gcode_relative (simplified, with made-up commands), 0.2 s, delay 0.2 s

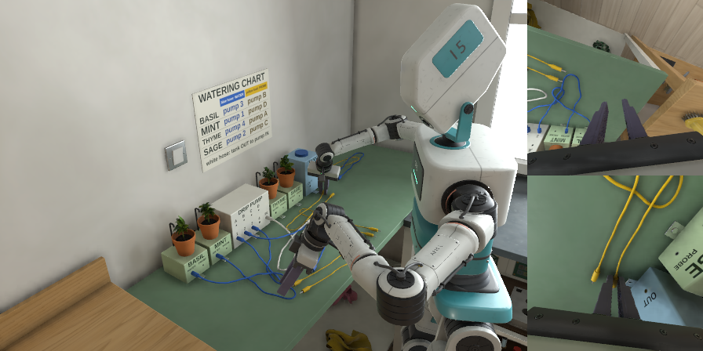R 444 -564 21, 5 -42 -91, 98 -15 12, 11. L 497 231 155, 47 0 -88, 1 100 1, 31. Base. Camera 329 1154 955, 19 -88 -44, -98 -19 -6

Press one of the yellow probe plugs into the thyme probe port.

T1 G91 G1 X-8.9 Y16.4 Z13.1 A-0.1 B0.5 C4.6 S0.0
